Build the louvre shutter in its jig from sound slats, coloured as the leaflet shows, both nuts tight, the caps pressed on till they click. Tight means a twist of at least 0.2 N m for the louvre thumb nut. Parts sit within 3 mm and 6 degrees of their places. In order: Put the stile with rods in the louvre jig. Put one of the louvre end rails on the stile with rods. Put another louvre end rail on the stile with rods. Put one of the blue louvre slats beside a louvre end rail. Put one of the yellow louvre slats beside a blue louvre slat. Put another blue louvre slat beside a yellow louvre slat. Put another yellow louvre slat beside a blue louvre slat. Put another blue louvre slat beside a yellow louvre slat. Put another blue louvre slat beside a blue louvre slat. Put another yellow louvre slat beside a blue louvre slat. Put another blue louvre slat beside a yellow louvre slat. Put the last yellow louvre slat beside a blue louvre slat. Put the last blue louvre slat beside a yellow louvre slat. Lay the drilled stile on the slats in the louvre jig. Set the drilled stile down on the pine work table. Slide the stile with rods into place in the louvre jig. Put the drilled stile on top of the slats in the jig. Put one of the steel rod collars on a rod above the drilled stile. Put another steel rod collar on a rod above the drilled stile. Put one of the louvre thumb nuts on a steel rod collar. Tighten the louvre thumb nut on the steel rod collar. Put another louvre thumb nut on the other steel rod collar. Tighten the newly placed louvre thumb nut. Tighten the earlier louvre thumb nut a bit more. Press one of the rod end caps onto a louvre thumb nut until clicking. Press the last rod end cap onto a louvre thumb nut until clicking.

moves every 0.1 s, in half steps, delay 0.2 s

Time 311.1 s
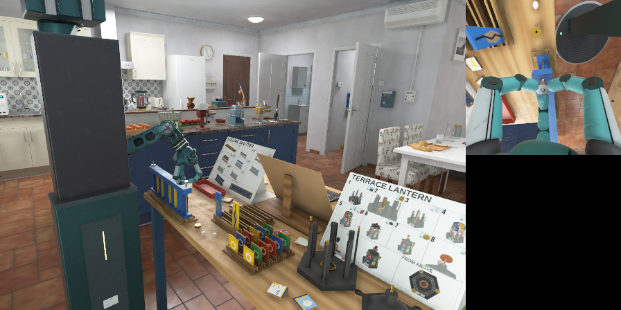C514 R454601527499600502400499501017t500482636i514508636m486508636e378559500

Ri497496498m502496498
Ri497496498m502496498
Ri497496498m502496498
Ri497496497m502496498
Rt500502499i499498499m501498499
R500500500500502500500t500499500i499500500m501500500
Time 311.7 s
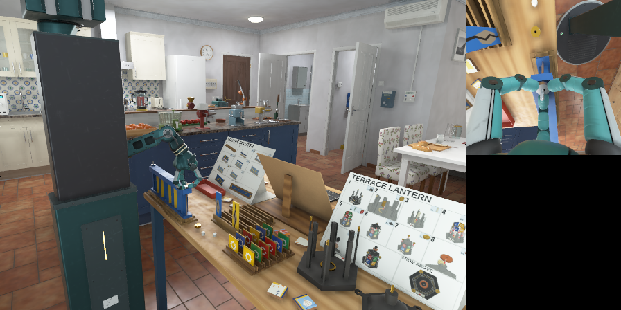C514 R454605527499600502400499501017t500482636i514508636m486508636e377559499

Ri501500500m499500500
R500498500500500500500t500498500i501501500m499501500
R500492500t500498500i502501500m498501500
R500484500t500497500i503502500m497502500
R500472500t500496500i505503500m495503500
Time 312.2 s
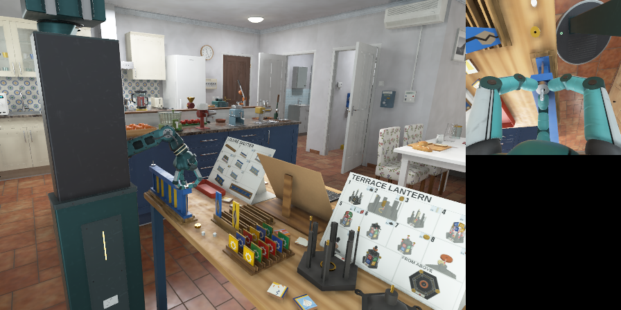C514 R453604527499600502400499502020t500480636i516509636m485509637e377559499

R500456500498500500500m495503500
R500452502496500500500
R500462502
R500476500t500499501
R500482500
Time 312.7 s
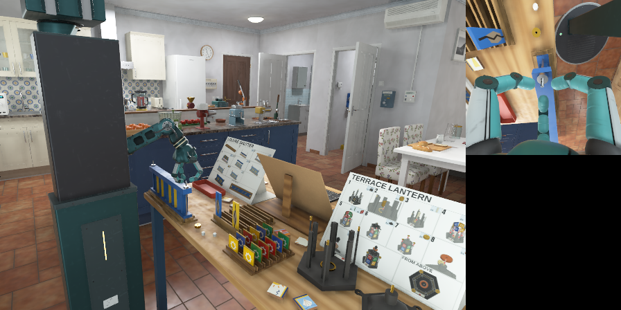C514 R453595527500600500400500502031t500476636i521512636m479512637e380559501

R500484500
R500486500
R500490500
R500494500
hold
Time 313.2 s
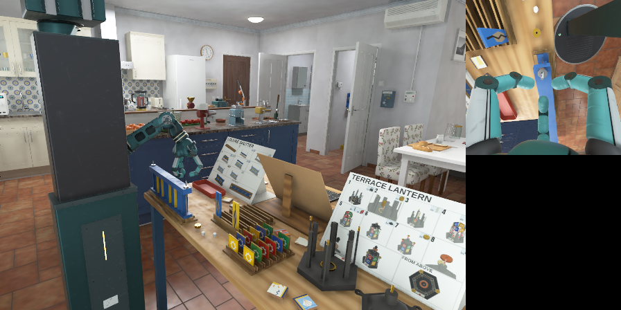C514 R454591527500600500400500502032t500475637i521512636m479512637e381558501

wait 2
Rt500498502i502501502m498501502
Rt500486511i513508511m487507511
Rt500468516i532518517m469518517
Rt500452513i544526513m456525513
Rt500460505i539522504m462522504
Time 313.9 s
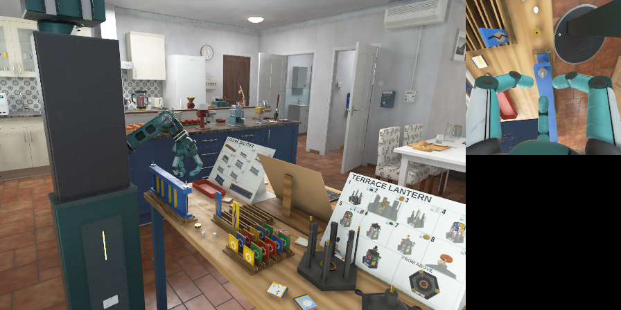C514 R454590527499600500400499502050t500467645i528516644m471517644e381558501

Rt500473499i523513499
hold
Rm497502499
hold
R504502497500502498500t500510500i495497500m505497500
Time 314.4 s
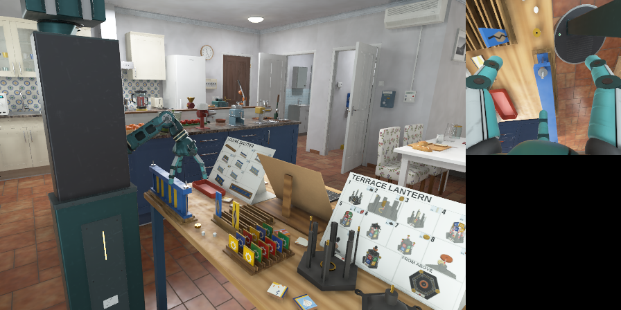C514 R454590527499600500400499502148t500417653i573542653m428542653e381558501

R511506489500508498500t500513500i490494500m510494500
R516510482500512500500t500511500i491495500m510494500
R521512476500516500500t500507499i491495499m510494499
R523512475500516500500t500505500i491495500m510494500
R525512475500518500500t500504500i491495500m510494500
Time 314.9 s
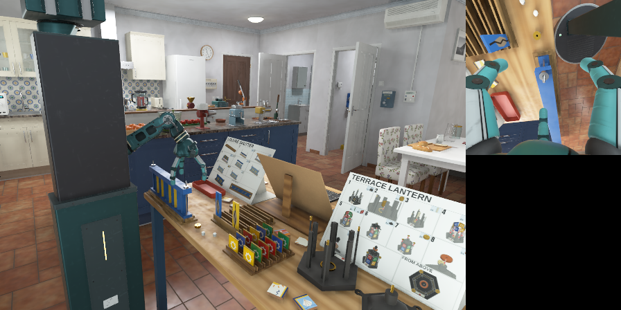C514 R456592524500600500400500508127t500429653i563536653m438536653e382558501

R523514477498518500500t500505500i490494500m511494500
R523514477498518500500t500507500i490494500m511494500
R523516477500516500500t500508500i490494500m511494500
R523518477500516498500t500508500i490494500m511494500
R519522478500514498500t500508500i490494500m510494500
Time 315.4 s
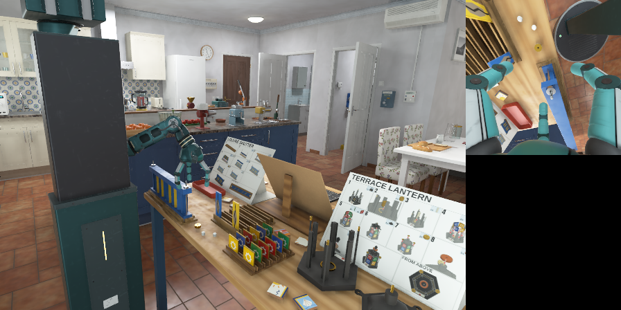C514 R462595518500600500403500524097t500438653i548528653m454527652e386557501

R516526482500512500500t500508500i490494500m510494500
R514530486500512500500t500508500i489494500m510494500
R511532489500510500500t500511500i489494500m510494500
R507534493t500512500i489494500m504498500
R505534495498502498500t500512500i495497500m504497500
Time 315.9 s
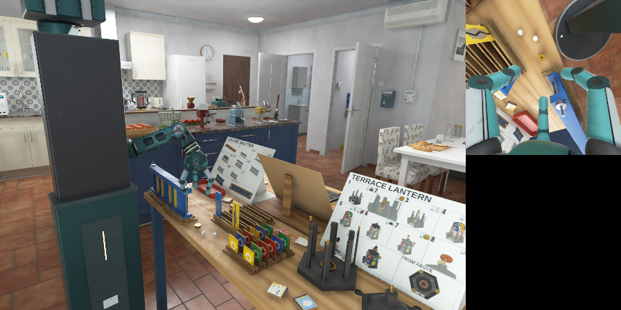C514 R467602513500600500406500535065t500451653i533519653m469518652e389556500

R502536496498502498500t500513500i496498500m503498500
R500538500t500502499i497498499
R498536502t500504499i492495498m508496498
R498536500t500505500i499499500m501500500
R500536500t500504499i498499499m502499499
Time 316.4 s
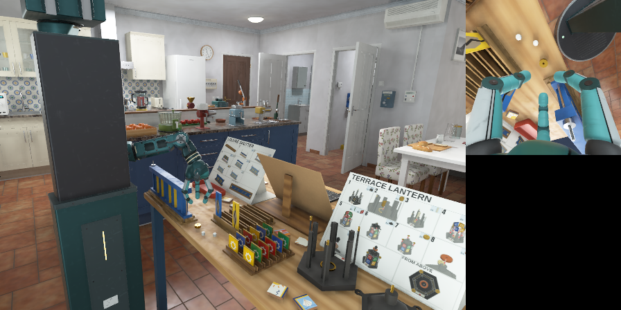C514 R468612512500600500407500537044t500466652i524514652m476514652e388556500

R500536500t500501500i503502501m497502501
R500536500t500501500i501501500m499500500
R500538500t500502501i502501501m498501501
R500536500
R500536500
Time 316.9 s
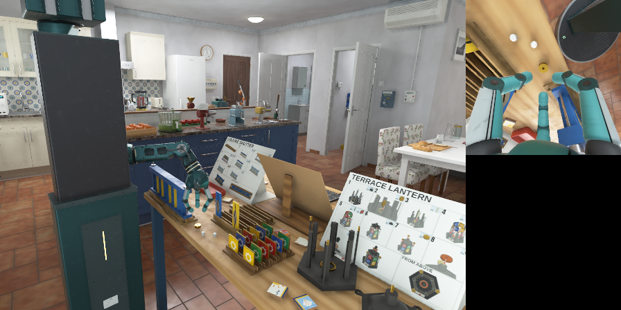C514 R468621512500600500407500537039t500471652i523513652m477513652e389556500

R500534500
R500530500
R500520500
hold
hold
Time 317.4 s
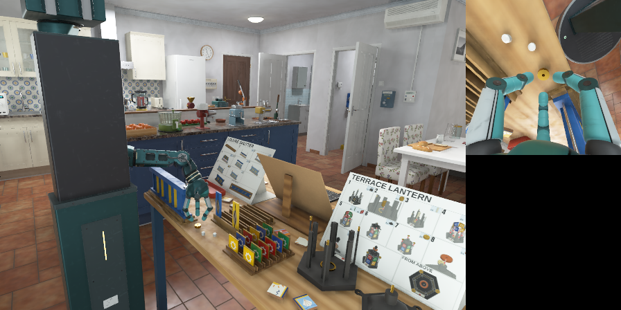C514 R468630512500600500407500537039t500472653i524514653m476514653e390556501

hold
hold
R500508500
R500518500
R500530502
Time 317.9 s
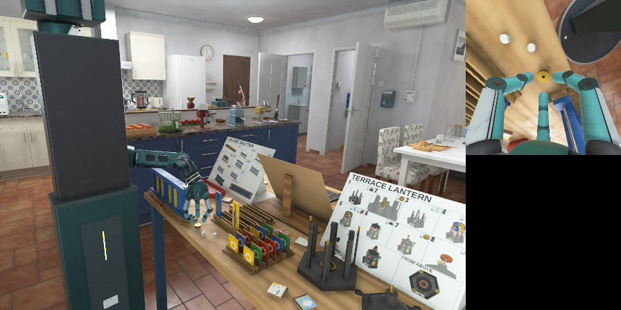C514 R468631512500600500407500537039t500472653i524514653m476514653e390556501

R498536502
R500532500
R500522500
R500512500
hold
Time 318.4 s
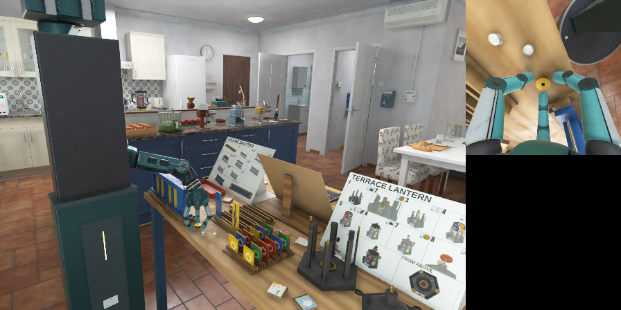C514 R468639512500600500407500537039t500472653i524514653m476514653e394554502

Rt500506500i495497500m504498500
hold
Rt500506500
Rt500506500i495497500m504498500
Rt500505500m504498500
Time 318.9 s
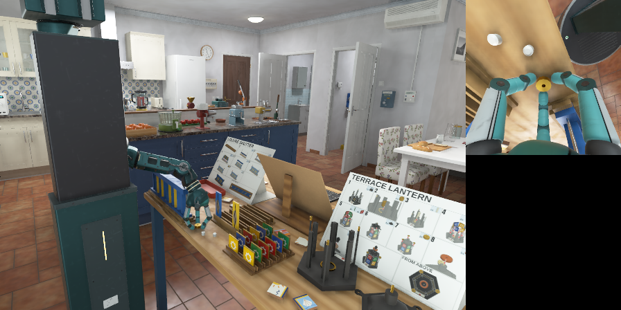C514 R468639512500600500407500537030t500478653i520512652m479512652e394554502

Rt500506500i496497500m504498500
Rt500501500i499500500m504498500
Rt500502499i498499499m501499499
Rt500505497i493496497m505497497
Rt500509496i489494495m509495495
Rt500510496i488493494m511494495
hold
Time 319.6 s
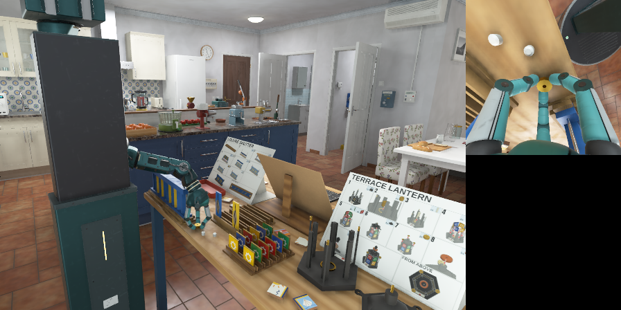C514 R468639512501600499407501537021t500483652i517510652m483510652e394554502

R498498500
R498492500
R500478500
R500462500
R500456500
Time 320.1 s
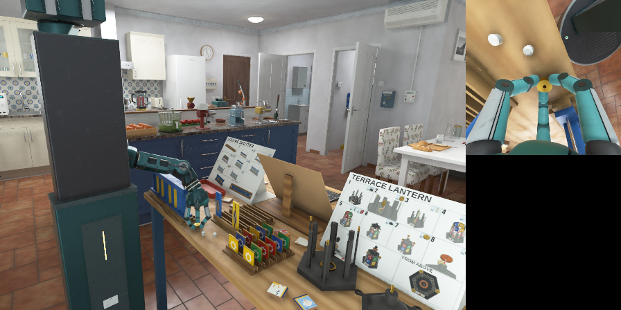C514 R468637512500600500407500537021t500483652i517510652m483510652e393555502

R498462500
R498478500
R500490502
hold
hold
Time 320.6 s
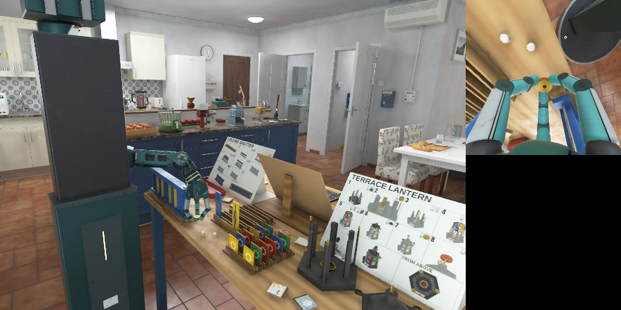C514 R467630512500600500407500537021t500483652i517510652m483510652e390556501

hold
R500488498
R500472498
R500446500500498500500
R500422500
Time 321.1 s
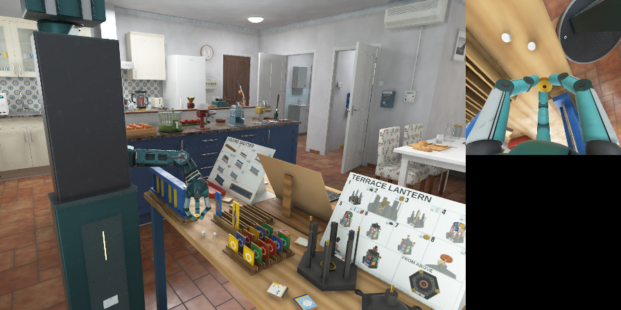C514 R468627512500600500407501537021t500483652i517510652m483510652e389556501

R500404500500498502500
R500396500500498502500
R500392502500496502500
R495394507500494500500
R481410526500486500500
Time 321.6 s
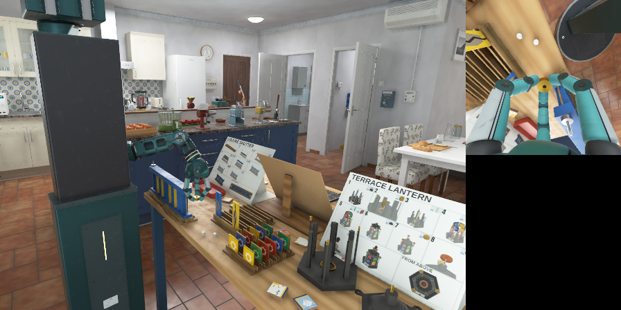C514 R468602513500600500406501535021t500483652i517510652m483510652e389556500

R462432550500476502500
R450462563500472502500
R448486566500470502500
R450498566502470502500
R452500565502472500500
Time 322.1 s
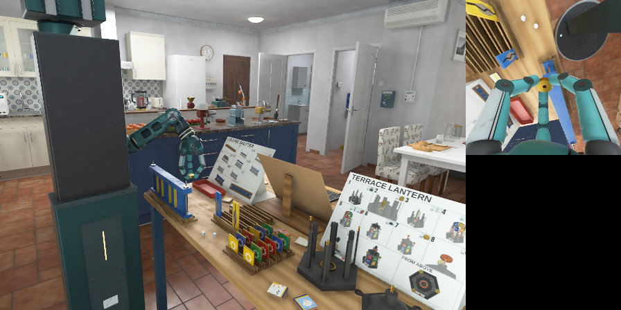C514 R458587525501600499401501516021t500483652i517510652m483510652e386557503

R450502563500472500500
R450500565500472500500
R450500565502472502500
R450500565502472502500
R450500565502470500500
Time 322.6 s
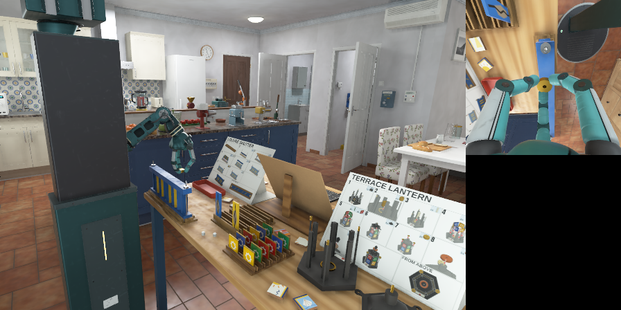C514 R445587542501600500401501490021t500483652i517510652m483510652e379558505

R450500565500470500500
R450500565500472500500
R450500565502472500500
R452500565502472500500
R452500565502472502500
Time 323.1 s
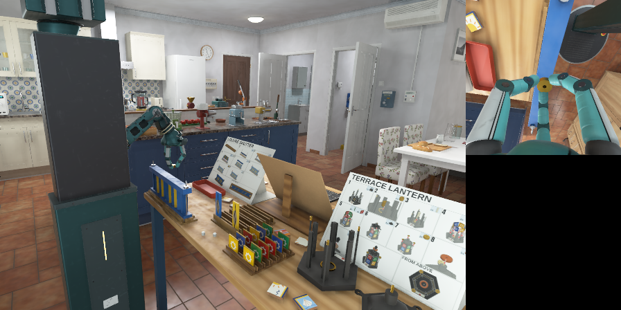C514 R432587559501600500407501464021t500483652i517510652m483510652e376558508

R450498565502472502500
R450500565500470500500
R450500565500470500500
R450500565502472500500
R450498563502472500500
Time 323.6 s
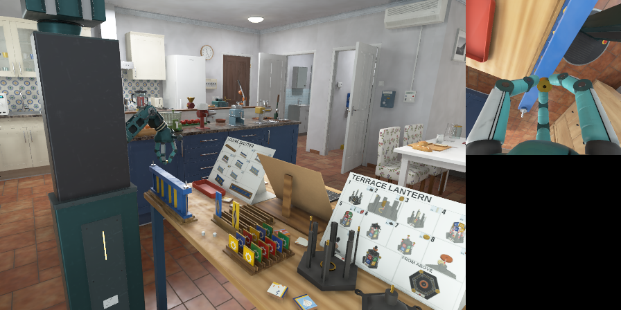C514 R419588576501600500420500441021t500483652i517510652m483510652e374557513

R450500563500472500500
R450498565502472500500
R450500565502472502500
R452500563502472502500
R455500559500472500500
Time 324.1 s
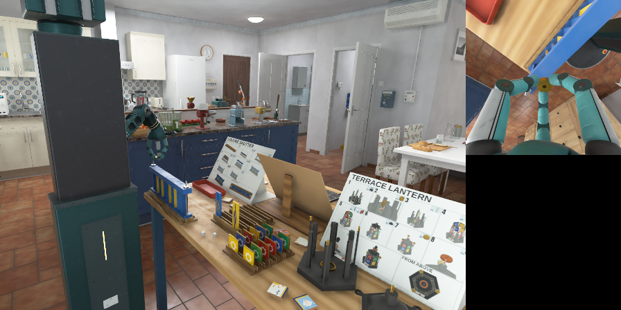C514 R406587593501600501437501422021t500483652i517510652m483510652e373555521

R464500546500478500500
R476498531502486500500i489494495m511495495
R488498515
R496498503
Rm511495495
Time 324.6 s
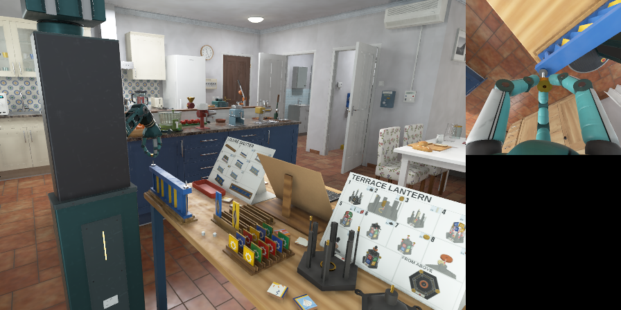C514 R398587603501600501451501413021t500483652i517510652m483510652e372553528

Rm511495495
R500502500m511495495
R500512500m511495495
R498522498m511495495
R498528498m511495495
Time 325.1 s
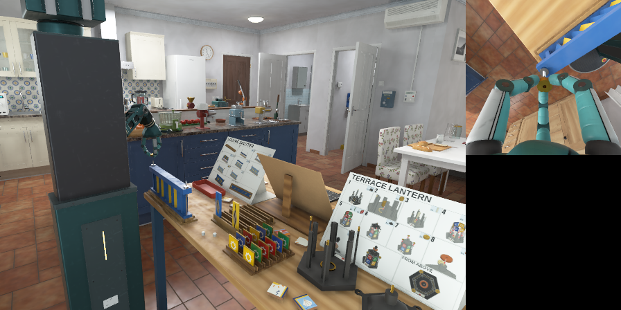C514 R397588603500600501451501413021t500483652i517510652m483510652e372553527

R498528500m511495495
R500522500m511495495
R500514500m511495495
Rm511495495
Rm511495495
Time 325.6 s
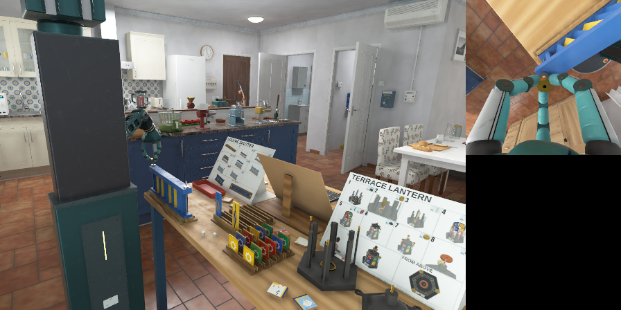C514 R397594603500600501451501413021t500483652i517510652m483510652e372554526

Rm511495495
Rm511495495
R500500500m511495495
R500506500m511495495
R500512500m511495495
R500516500i489494495m511495495
R500514498i489494495m511495495
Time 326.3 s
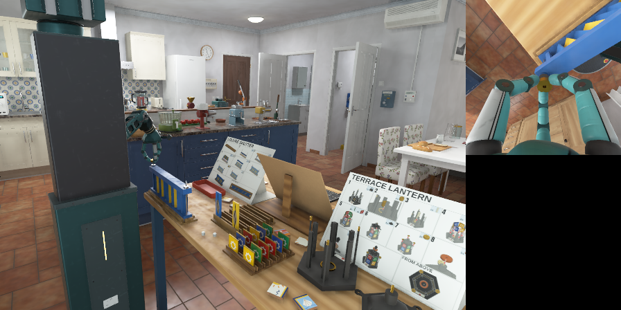C514 R397596603500600501451501413021t500483652i517510652m483510652e371554525

R498508496498500500500i489494495m511495495
R497502496498502500500t500509496i489495495m512495495
Ri489495495m512495495
R498502496i489495495m511495495
Ri489495495m511495495
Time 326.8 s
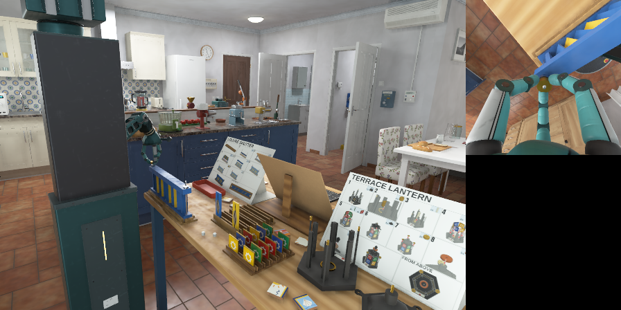C514 R397598603500600501450501413021t500483653i517510652m483510652e371554525

Ri489495495m512495495
R500502496498508500500t500511495i487494494m514494494
R500502496498546502500t500514493i483491491m517492491
R500504496498588502500i483491491m518491490
R500502498500610500500t500514493i483491491m519491490
R498502500500614498500i483492491m519491490
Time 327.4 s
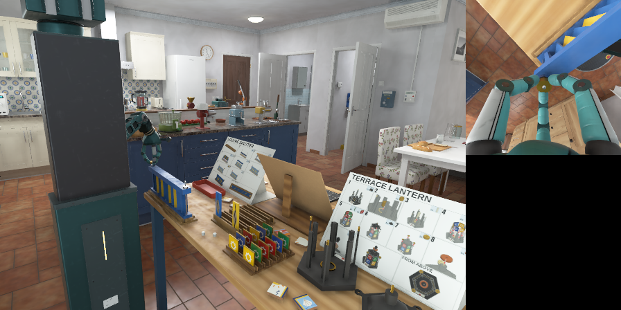C514 R397598603499600500433500426020t500484652i516509652m483510652e370553528

R498502500498614498500i483492491m519491490
R498502502498614500500t500510495i487494494m514493493
R500502502498614500500t500504498i495498498m505498498
R500502502498598500500t500499500i501500500m499500500
R498502502498522500500t500499500m499501500
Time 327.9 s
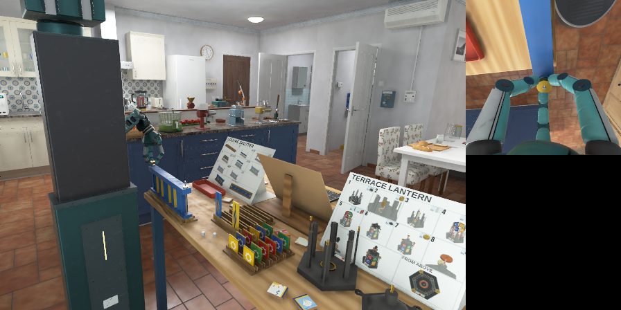C514 R397598602500600501402500519020t500483652i516509652m483510652e370544542

R498502500500440502500t500501500
R496500500500396502500t500500499i500500499
R498498500500386500500t500498499i503502500m497502500
R498498500500384500500i504502500
R500500500502384500500i499499501m502499500
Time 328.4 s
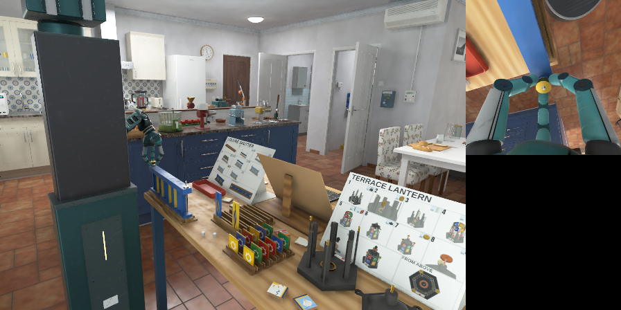C514 R397598603499600499400499499025t500480653i517510652m481511652e369548536

R502500500502386500500t500499500
R502500500502394500500i496498500m504498500
R500498500502432500500i495497500m504498500
R500500500502482500500i499500500m504498500
R500500500500542500500m504498500
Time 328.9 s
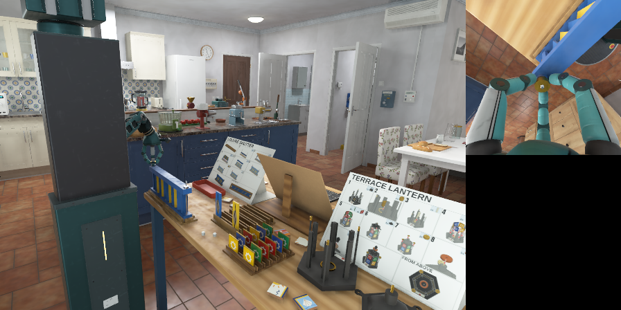C514 R397598603500600499446499416025t500477652i517510653m483510652e371554525

R500500500500588500500t500502500i495497498m503498499
R500500502500610498500t500508497i488493494m509495495
R502500502500614498500t500514494i483490491m515491491
R502500500500614498500t500515493i484491490m517490489
R502500500500614500500t500511495i488493493m512493493
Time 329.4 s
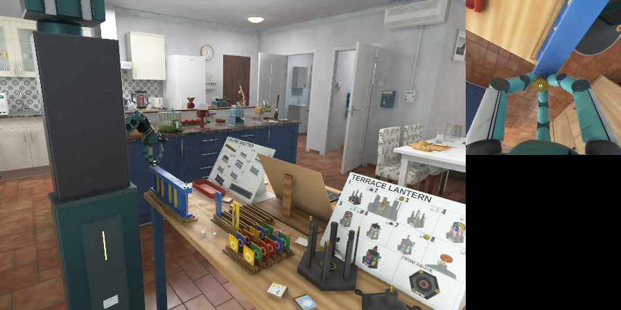C514 R396598603500600500409500459020t500477652i513508652m485509652e369551533

R502498498498614500500t500503499i496498498m504498498
R502498496498600500500t500499500i501501500m499500500
R504498497498522500500t500498500i502501500m499501500
R504500497498438500500t500499500i501500500m501500500
R500500496500394502500t500499500m501500500
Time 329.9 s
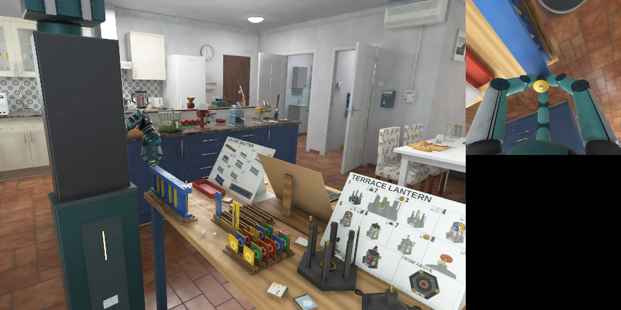C514 R396598603500600500412500548023t500477652i514508652m483510652e371542545

R498500496500384502500t500498500i501500499m499500499
R500500498500384500500t500499500
R500500500502384500500t500501500
R500500500502384500500
R502500500502390500500i503502501m498501501
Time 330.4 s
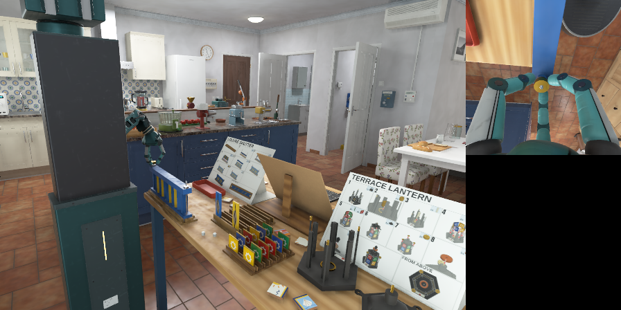C514 R397598602500600499409499459026t500475652i516509651m482510652e370552531

R502500502504430500500
R500498502504474500500
R498500500502496500500m499501500
Ri501501500
Rt500502500i499499500m503498500
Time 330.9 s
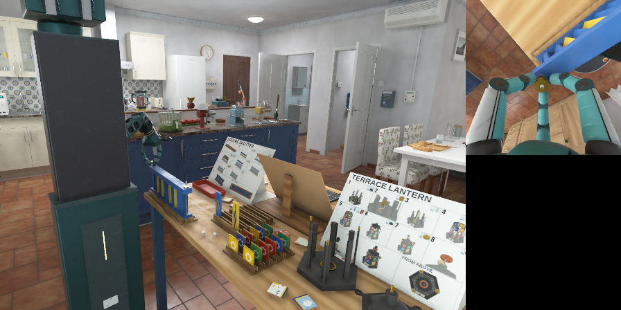C514 R397598603500600500450500413029t500476652i519511652m480511653e371554525

R502500502t500504500i497498500m504498500
Rt500504500m504498500
R500500502t500499500i497498500m505497500
R498500500500508500500i499499500m501500500
R498500500500546500500t500506498i494497497m507496496
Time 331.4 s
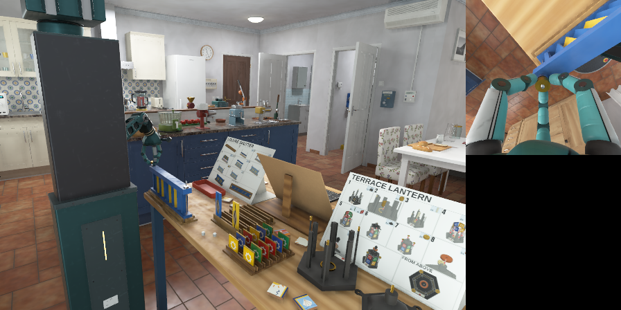C514 R397598603500600500450500413024t500479652i517510652m483510653e371554525

R500500500500586500500t500512495i488493493m513493492
R500500502500608500500t500516493i483490490m518490489
R500500500498614500500i484491491m517490490
R500498500498614500500
R502498500500614498500t500511496i489494495m512493494
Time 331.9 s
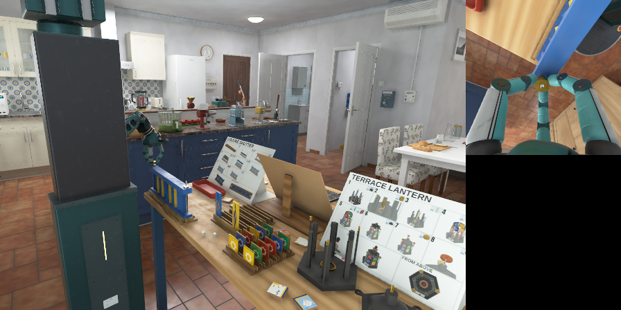C514 R397598603499600500409500459020t500480652i515509651m485509652e369550533

R502498500500614498500t500504498i496498498m504497498
R502498498498600500500t500499500i501500500m499500500
R502498498498522500500t500498500
R500500498500438500500t500501500
R498500496500394502500t500500499
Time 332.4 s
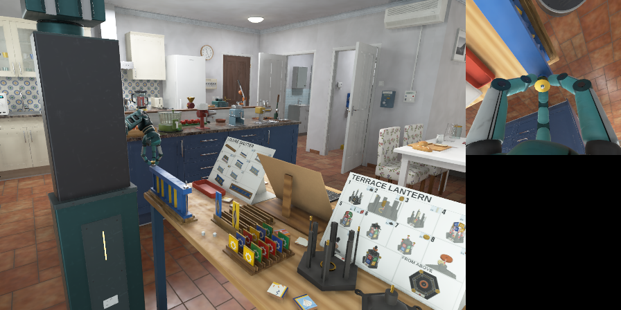C514 R397598603500600500413500548023t500478652i516510652m483510652e371542546

R498498496500386500500t500498500i500500499m499500500
R500498500502386500500
R500500500502386500500i499500501
R502502500502384500500i499499501
R502500502502392500500i498499501
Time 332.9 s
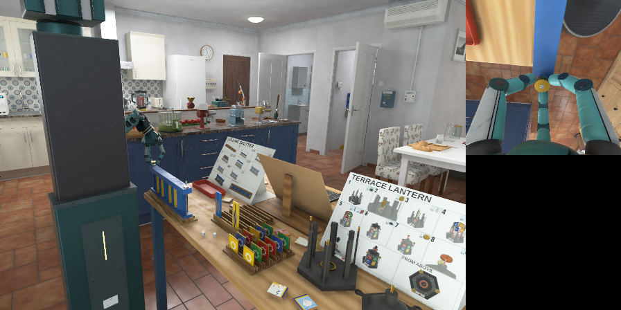C514 R397598603500600499409499458026t500476652i517510651m482510652e370552530

R502498502502434500500t500503499i497498498m504498498
R500498500502482500500t500508497i491495495m511494495
R500502500500542500500t500513495i484491491m517490491
R500500500500588500500t500509496i487493493m514492493
R500500500500610500500t500509496i487492492
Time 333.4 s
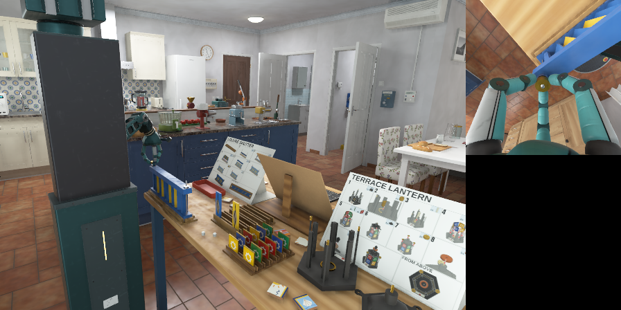C514 R397598603500600500446500416022t500479651i516509652m484509651e371553526

R500500500500614498500t500510495i485491491m515491491
R500498500500614498500
R500498500500614500500t500508497i489494494m512493494
R500498500500614500500t500502499i496498498m504498498
R502498498498598500500t500499500i501500500m499500500
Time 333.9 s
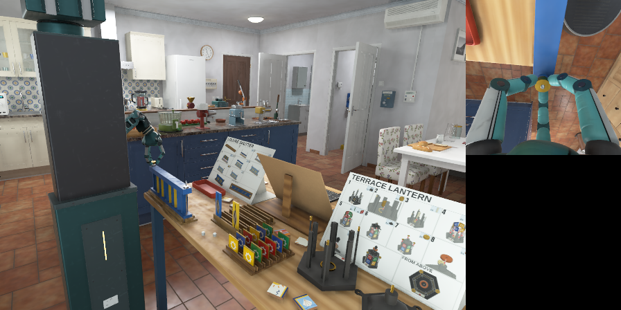C514 R397598603500600500400500499020t500480651i515509651m485509651e369547539

R500498498498520500500t500499500m499501500
R500500498498438500500
R498500498500394500500
R500498498500386500500
R500498500502386500500
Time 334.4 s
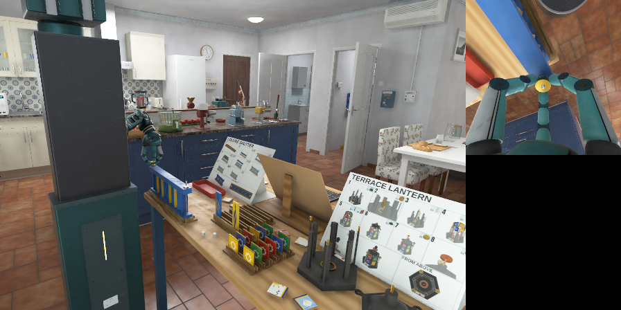C514 R397598603500600499402500518024t500478651i518510652m483510652e369546540

R500500500502386500500
R502502500502386500500
R502500500502394500500
R502498502502432500500
hold
